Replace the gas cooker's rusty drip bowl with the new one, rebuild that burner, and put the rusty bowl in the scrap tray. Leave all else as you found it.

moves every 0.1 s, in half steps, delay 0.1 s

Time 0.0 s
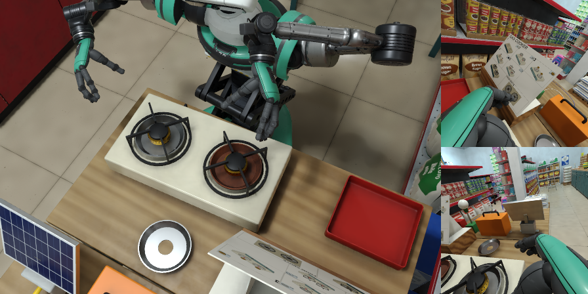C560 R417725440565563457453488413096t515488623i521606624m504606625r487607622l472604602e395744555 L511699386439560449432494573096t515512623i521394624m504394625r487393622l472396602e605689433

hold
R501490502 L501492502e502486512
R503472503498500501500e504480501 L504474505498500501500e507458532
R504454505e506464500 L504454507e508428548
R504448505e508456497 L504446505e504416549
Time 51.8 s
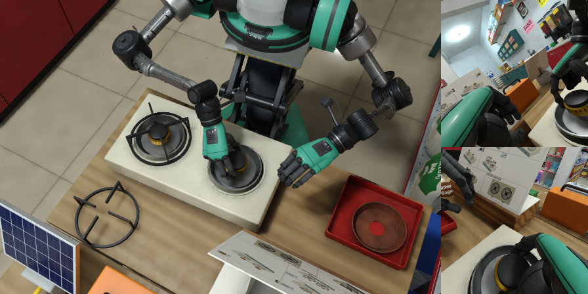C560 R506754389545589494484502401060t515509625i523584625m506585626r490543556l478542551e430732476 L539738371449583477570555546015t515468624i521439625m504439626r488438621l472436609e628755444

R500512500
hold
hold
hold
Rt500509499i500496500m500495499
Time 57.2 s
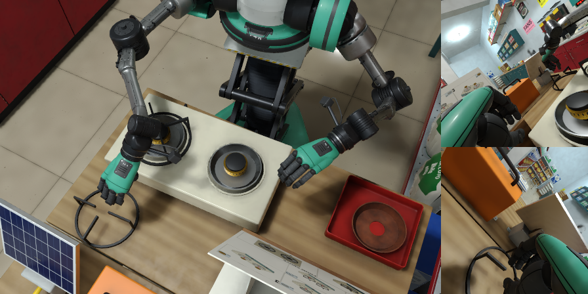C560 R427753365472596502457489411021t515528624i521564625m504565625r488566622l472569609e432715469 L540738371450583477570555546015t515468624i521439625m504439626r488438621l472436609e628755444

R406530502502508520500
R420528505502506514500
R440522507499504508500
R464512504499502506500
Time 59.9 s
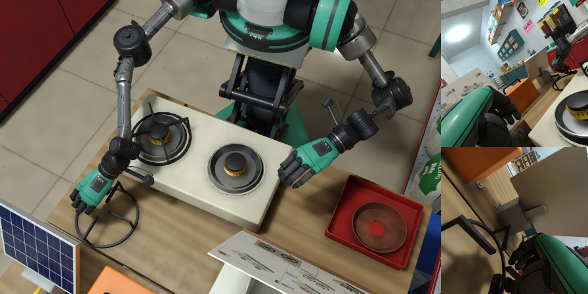C560 R403770366456590506453482414018t515531624i521563626m504563625r488563622l472565610e433721470 L540738371450583477570555546015t515468624i521439625m504439626r488438621l472436609e628755444

Rt500505500i500495500m500495500r500494500l500494500
Rt500504500i500495500m500495500r500494500l500494500
Rt500505500i500494500m500495500r500494500l501494500
Rt500505500i500494500m500500499r500494500l501494500
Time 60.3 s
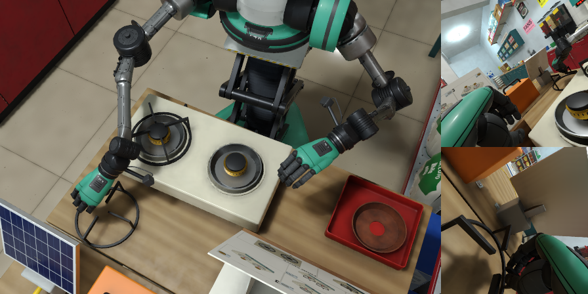C560 R403770366456590506453482414006t515536625i521557626m504557626r488556622l472558610e433721470 L540738371450583477570555546015t515468624i521439625m504439626r488438621l472436609e628755444

R502500500t499500500i500494500
Rt501516493i499492496m500494497r500497499
Rt504532484i498484492m501489496r501494497
Rt507543474i498478487m501487495r501493496l500499500
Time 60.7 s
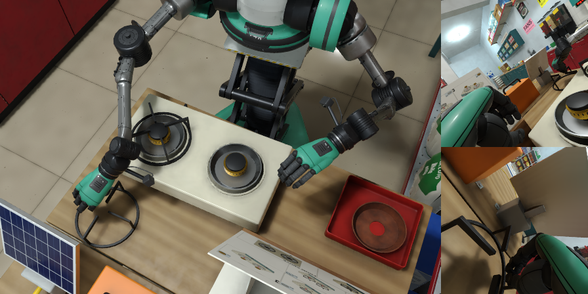C560 R403770366456590506453482414002t515538624i521553626m504556625r487553622l473553610e433721469 L540738371450583477570555546015t515468624i521439625m504439626r488438621l472436609e628755444

Rt507541475
R500492500500500498500i499477487m501487494
R500480500i499476487
R498466500r501495498
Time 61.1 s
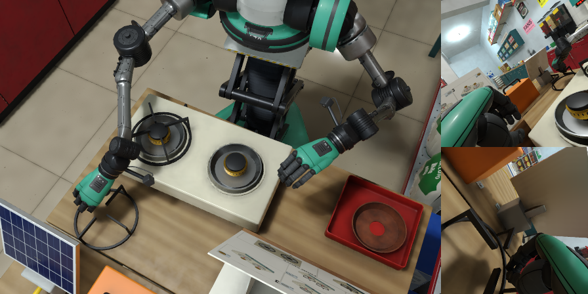C560 R403769366457590506453483413000t516541623i522555626m505555625r488550621l473552610e433721469 L539738371450583478570555546015t515468624i521439625m504439626r488438621l472436609e628755444

R500458500t504538477i498473486r501498499
R500460502e496492502
R500466502
R500476500i499472485r499500500
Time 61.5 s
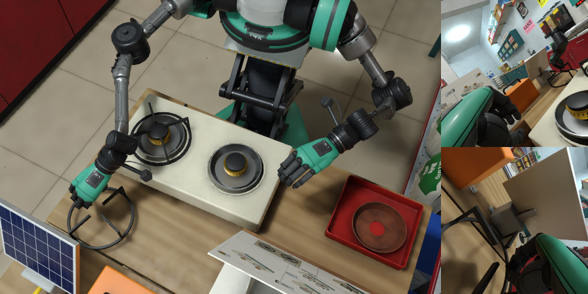C560 R403762366457590506453483414000t517541623i520556626m506554625r488548620l473552610e433719470 L540738371450583477570555546015t515468624i521439625m504439626r488438621l472436609e628755444

hold
hold
hold
R520486496500496500500
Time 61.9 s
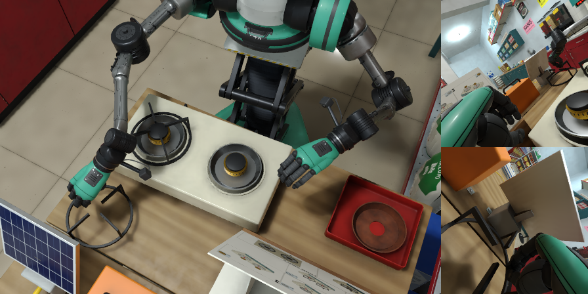C560 R403760366457590506453483414000t517541623i521556626m506554625r487548620l473552610e433718470 L539738371450583477570555546015t515468624i521439625m504439626r488438621l472436609e628755444

R541474491500492500500t503537478m499487493r501499500
R565460485498488500500
R579450483500484500500
R587442482500480498500
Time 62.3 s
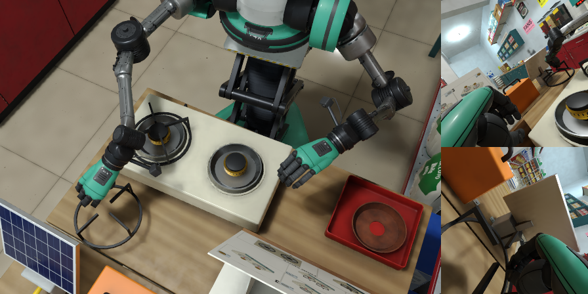C560 R412754363456590503459483411000t517541623i520556626m503554625r488548620l473552610e433716469 L539738371450583477570555546015t515468624i521439625m504439626r488438621l472436609e628755444

R587440486500478498500
R587440490500474498500t502537478r500501501
R588442494502472500500
R589444502502470500500
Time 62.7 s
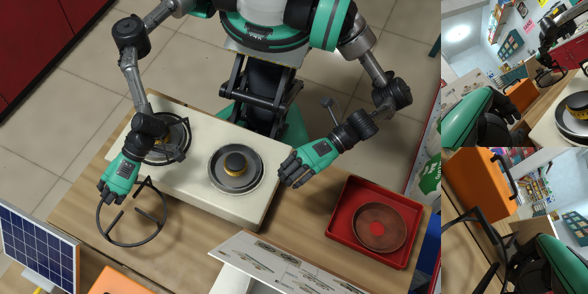C560 R431742360457590495475483405000t517541623i520556626m502554625r488548620l473552610e435711467 L539738371450583478570555546015t515468624i521439625m504439626r488438621l472436609e628755444

R591446508502468498500
R590448516500466498500
R591456524500464498500
R592464532502464498500e491498507
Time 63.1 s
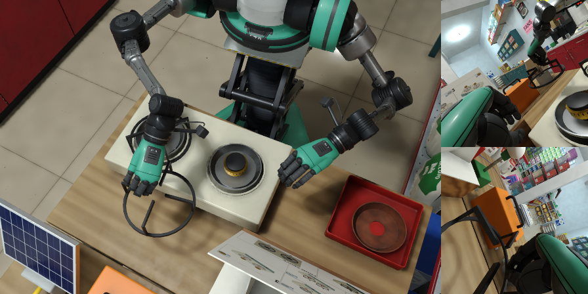C560 R450732362459590486499484401000t517541623i520556626m502554625r488548621l473552610e435707468 L540738371449583478570555546015t515468624i521439625m504439626r488438621l472436609e628755444

R595470538502466498500t501537478i498471484
R594480546502468498500
R592484550502468498500
R590494554502470498500
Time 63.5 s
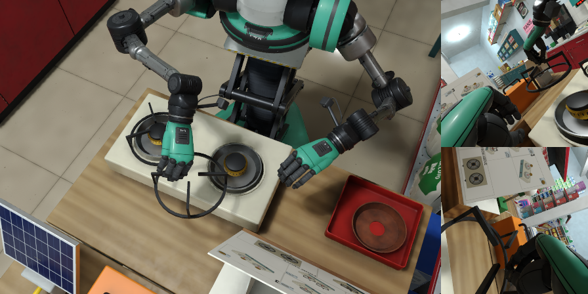C560 R470726369464590477523485404000t516541623i521556626m502554625r488549621l473552610e433706469 L540738371449583478570555546015t515468624i521439625m504439626r488438621l472436609e628755444

R589502557502470498500
R585510559502472498500
R581516558502474498500t501537478m503486492
R568526549502476498500
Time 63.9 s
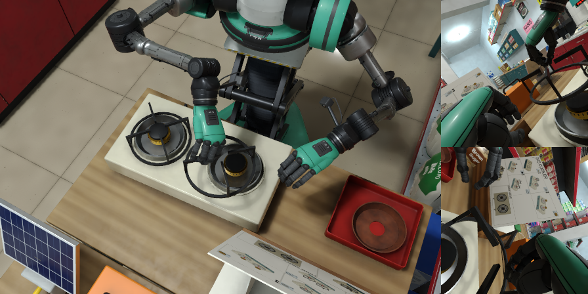C560 R489727381470591470543485411000t516541623i521556626m502554625r488549621l473552610e431707471 L540738371449583478570555546015t515468624i521439625m504439626r488438621l472436609e628755444

R549534539502480498500
R524544521502488498500
R509552507i497473485m497486492
R502552502
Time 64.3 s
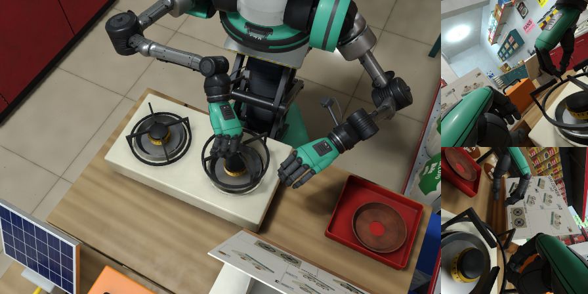C560 R498736387474591468553485417000t516541623i522555626m509555625r488550621l473552610e430711471 L540738371449583477570555546015t515468624i521439625m504439626r488438621l472436609e628755444

R500542502
R500522502
hold
R500498500m496485491r500498499
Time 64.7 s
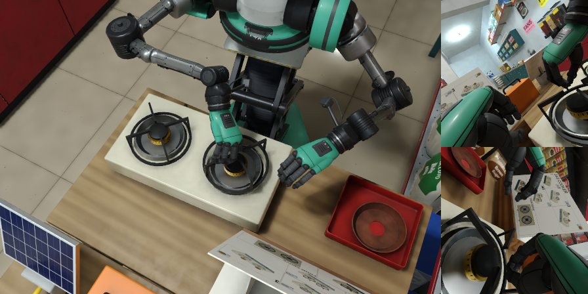C560 R498743387474591468553485417000t516541623i522555626m509555625r488550621l473552610e430715472 L539738371450583478570555546015t515468624i521439625m504439626r488438621l472436609e628755444

hold
hold
R502502502500506500500t502537479m503486492
R504508502498514502500
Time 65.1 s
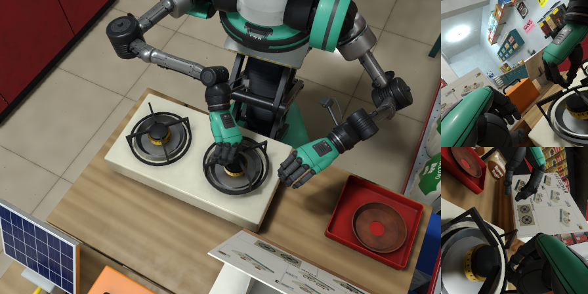C560 R498743387474591468553485416000t516541623i521555626m501554624r488549621l473552610e430715472 L540738371450583477570555546015t515468624i521439625m504439626r488438621l472436609e628755444

R506510501496516504500
R506508499496514502500
R502508500
R500510502
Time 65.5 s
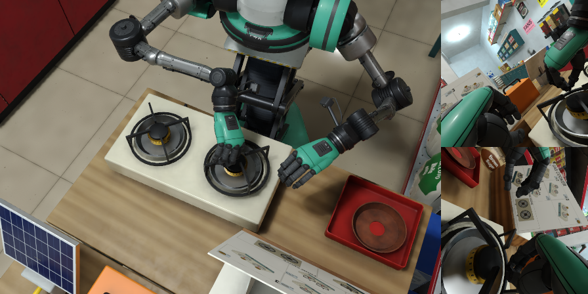C560 R499746387469590469544485412000t516541623i521555626m505555625r488550621l473552610e432715470 L540738371450583477570555546015t515468624i521439625m504439626r488438621l472436609e628755444

R494508501
R492504499
R492506497502500496500
R496508498501500494500
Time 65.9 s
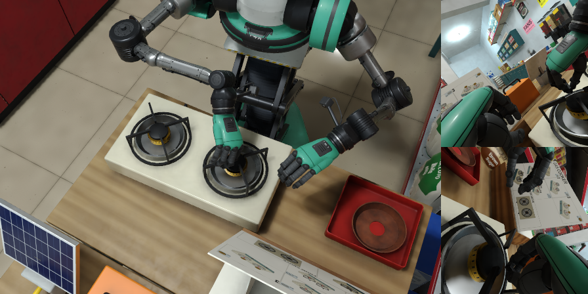C560 R498748387469590469544485411000t516541623i521555626m505555625r488550621l473552610e432716470 L540738371450583477570555546015t515468624i521439625m504439626r488438621l472436609e628755444

R498506500501500494500
hold
hold
Rt500529486i498479490m499488494r500499500
Rt500510496i499493497m500496498
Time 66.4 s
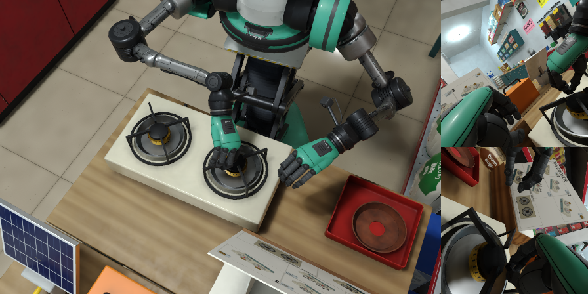C560 R497749387472591470543484411000t516541623i521555626m505555625r488550621l473552610e431717471 L540738371450583477570555546015t515468624i521439625m504439626r488438621l472436609e628755444

Rt500499500i500501500m501500500r500501500l500501500
R500500502500500500500t500499500i500501500m501501500r500502500l500502500
Rt500499500i500501500m501502500r500503500l500503500
R500500500t500498500i500502500m500502500r500503500l500503500
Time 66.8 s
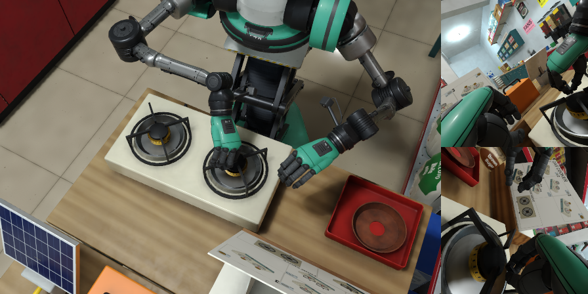C560 R497749387472591470543484411004t516538624i521557626m505556625r488551621l473553610e431717471 L540738371450583477570555546015t515468624i521439625m504439626r488438621l472436609e628755444

R500500500t500494500i500505500m501505500r500507500l500506500
Rt499489500i500509499m500509500r500512500l500511500
Rm499507500r500512500l500509500
Ri500504500l501507500
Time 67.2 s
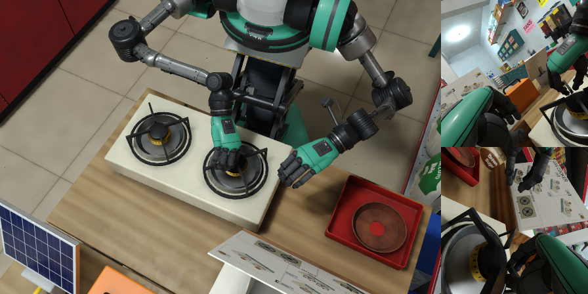C560 R497749387472591470543484411015t516533624i521562626m506562625r488558621l473560610e431717471 L540738371450583477570555546015t515468624i521439625m504439626r488438621l472436609e628755444

Rt500498500l500505500
hold
R500496500r500501500
R500480500
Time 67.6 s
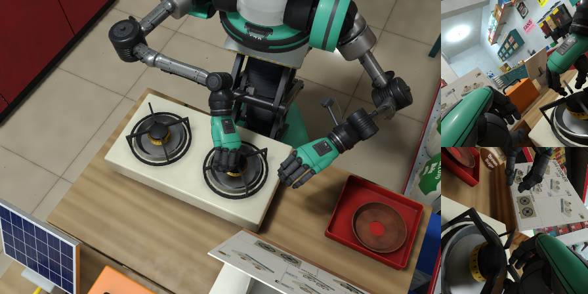C560 R498749387472591470543484411025t515527624i521566626m504566625r488566621l473568610e431717471 L540738371450583477570555546015t515468624i521439625m504439626r488438621l472436609e628755444

R498460502
R493444513498500496500
R487438526495498490500
R475440545492496483500
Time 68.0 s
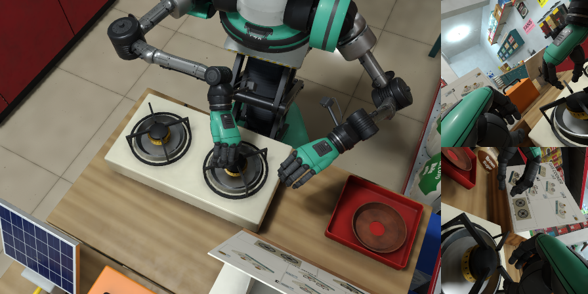C560 R497742388473591469543483411025t515527624i521566626m504566625r488567621l473569610e430714472 L540738371449583477570555546015t515468624i521439625m504439626r488438621l472436609e628755444

R465444562488496479500
R461448569487496475500
R465452566487496477500
R472464553492496481500
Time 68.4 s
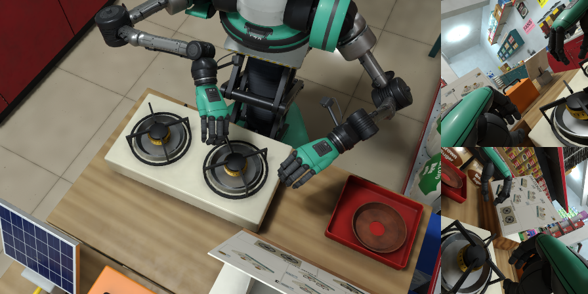C560 R491730399487591461542469415025t515527624i521566626m504566625r488567621l473569610e419714485 L539738371449583477570555546015t515468624i521439625m504439626r488438621l472436609e628755444

R480476536494498487500
R490488517
R498494504500500498500
R500498500
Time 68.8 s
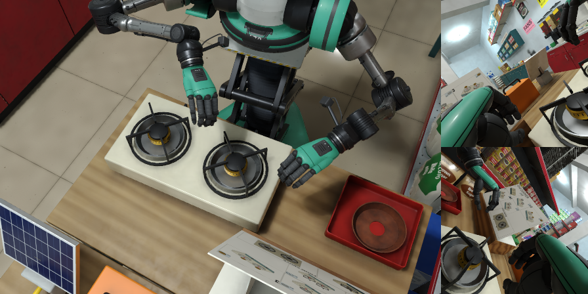C560 R487724407497590456540461417025t515527624i521566626m504566625r488567621l473569610e413714496 L539738371449583477570555546015t515468624i521439625m504439626r488438621l472436609e628755444

R500500500
hold
hold
hold
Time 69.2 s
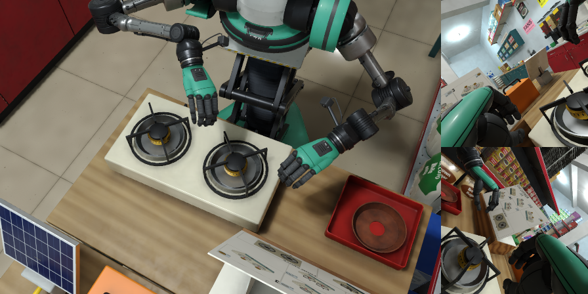C560 R487724407497590456540461417025t515527624i521566626m504566625r488567621l473569610e413714496 L540738371449583477570555546015t515468624i521439625m504439626r488438621l472436609e628755444

hold
hold
hold
hold
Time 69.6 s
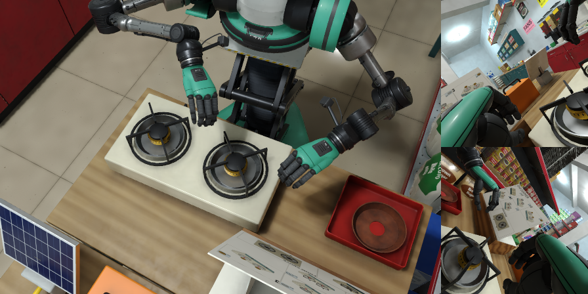C560 R487724407497590456540461417025t515527624i521566626m504566625r488567621l473569610e413714496 L540738371450583477570555546015t515468624i521439625m504439626r488438621l472436609e628755444

done
